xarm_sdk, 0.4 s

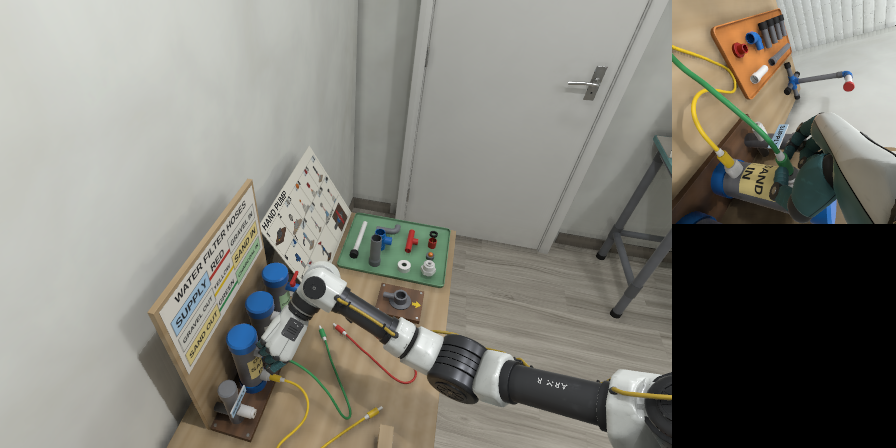R 671 -292 159, 57 2 -82, -4 100 0, 2, tips 19 34 106, 18 58 108, 7 45 63, -10 43 56, -22 42 51. Base. Camera 391 144 1001, 20 -72 -67, -96 -27 -1
arm.set_servo_cartesian([671.0, -291.9, 159.3, -179.7, 34.6, -177.6])
arm.set_gripper_position(22)
arm.move_thumb(18.6, 34.2, 106.2)
arm.move_index(18.5, 58.1, 108.2)
arm.move_middle(6.7, 45.2, 62.6)
arm.move_ring(-10.1, 42.7, 55.8)
arm.move_little(-22.0, 42.1, 50.9)
base.move(0.0, 0.0, 0.0)

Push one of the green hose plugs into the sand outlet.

arm.set_servo_cartesian([681.9, -292.2, 161.5, -179.8, 34.6, -177.7])
arm.set_gripper_position(0)
arm.move_thumb(19.1, 52.8, 96.2)
arm.move_index(22.2, 40.0, 95.2)
arm.move_middle(6.8, 44.4, 63.1)
arm.move_ring(-10.6, 42.3, 56.2)
arm.move_little(-21.4, 41.4, 51.4)
